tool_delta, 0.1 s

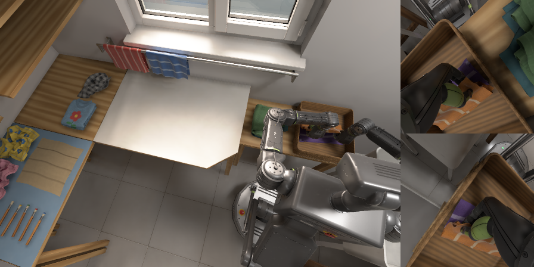R 777 1156 462, 17 74 65, -19 67 -71, 0, tips 13 35 125, 18 49 125, 2 48 126, -12 47 122, -27 49 109. L 596 1154 504, 17 75 64, 19 -67 72, 0, tips 17 -44 121, 21 -59 125, 5 -55 124, -13 -53 122, -27 -54 109. Base. Camera 1887, -6 92 39, 100 7 0

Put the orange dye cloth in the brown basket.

R501512498497500500500t505530487i502485494m503491496r500501500l499501500 L501488498504500500501t501485493i500512495m500505498r500500500l500499500
